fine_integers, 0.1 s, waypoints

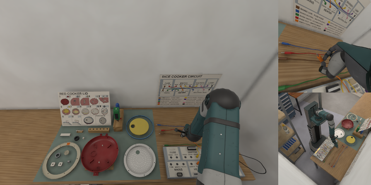R 565 -84 101, 10 18 -98, 89 -47 1, 1, tips 18 34 107, 20 55 109, 6 45 64. Base. Camera 24 182 959, 74 8 -66, 10 -99 0
56517,-8397,10056,-25888,-15652,-2800,81,1768,3411,10698,1954,5451,10880,645,4532,6372,0,0,0

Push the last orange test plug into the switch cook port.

56690,-8062,6549,-25859,-16036,-2729,0,1822,4006,10413,1993,4924,10557,651,4449,6286,40,0,4
